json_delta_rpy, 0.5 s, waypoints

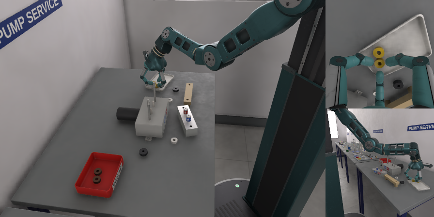R 237 -514 15, 0 0 -100, -91 40 0, 30, tips 0 -23 137, 20 11 137, -20 12 136. Base. Camera 643 434 687, -33 -71 -62, -90 44 -3

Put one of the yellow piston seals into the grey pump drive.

{"arm": {"position": {"x": 0.0, "y": 0.5, "z": -8.9}, "rotation": {"roll": 0.1, "pitch": 0.0, "yaw": -2.6}, "index": {"index_x": -0.2, "index_y": 0.2, "index_z": 0.0}, "middle": {"middle_x": -0.1, "middle_y": 0.1, "middle_z": -0.1}}, "base": {"forward": -0.2, "left": 0.0, "turn_left": 0.0}}
